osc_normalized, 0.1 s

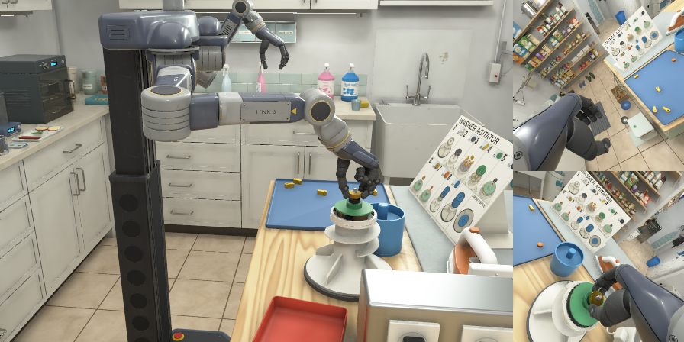R 523 -336 221, -1 -1 -100, 93 37 -1, 22, tips 16 29 124, 24 65 125, 6 66 125, -10 42 56, -22 41 51. L 281 421 406, 0 0 -100, -100 0 0, 40, tips 15 -19 124, 21 -74 125, 4 -75 125, -12 -75 122, -27 -77 109. Base. Camera 406 -1359 635, -10 94 -34, 99 10 0

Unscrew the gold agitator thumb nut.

[0.004, -0.001, 0.003, -0.002, 0.000, 0.244, 0.86, 0.000, 0.006, -0.003, 0.000, 0.000, 0.000, 0.000, 0.000, 0.000, 0.000, 0.000, 0.000, 0.000, 0.000, 0.000, 0.000, 0.000, 0.000, 0.000, 0.000, 0.000, 0.16, 0.000, 0.000, 0.000, 0.000, 0.000, 0.000, 0.000, 0.000, 0.000, 0.000, 0.000, 0.000, 0.000, 0.000, 0.000, 0.000, 0.000, 0.000]
